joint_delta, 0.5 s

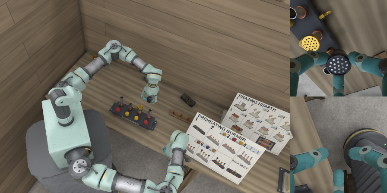R joints 95 41 -97 98 -119 103 25, 515 -220 990, -1 0 -100, -100 1 1, 36, tips 0 -26 146, 23 13 146, -23 13 147. L joints 104 33 -103 93 -110 101 72, 532 167 1039, 1 0 -100, 72 70 0, 32, tips 0 25 146, 21 -13 146, -20 -12 146. Torso joints 404. Base. Camera 97 -568 2232, 28 51 -81, 93 -35 10

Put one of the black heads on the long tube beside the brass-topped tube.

R500500500501500500500501t500500500i500500500m500500500 L493436522503501505567485t500489496i486509494m512507495 B500500500
